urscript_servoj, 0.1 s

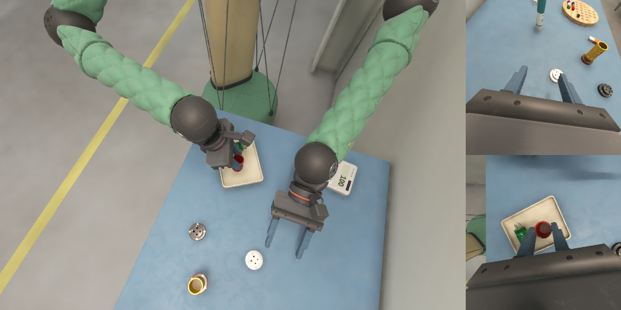R joints 8 48 -15 111 64 -80 143, 664 -378 81, 20 38 -90, 88 -47 0, 32. L joints 57 -3 -80 61 27 -32 -144, 909 -376 80, 59 -58 -56, -70 -71 0, 62. Torso joints 817. Camera 875 -505 654, -36 19 -91, 43 90 2
servoj([0.1344, 0.8442, -0.2546, 1.9399, 1.1225, -1.3921, 2.5039]) # right
rq_move(182) # right
servoj([1.0033, -0.0549, -1.4027, 1.0601, 0.4686, -0.5600, -2.5154]) # left
rq_move(110) # left
set_torso([0.817])

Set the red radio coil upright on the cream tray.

servoj([0.1316, 0.8415, -0.2566, 1.9341, 1.1186, -1.3866, 2.4993]) # right
rq_move(254) # right
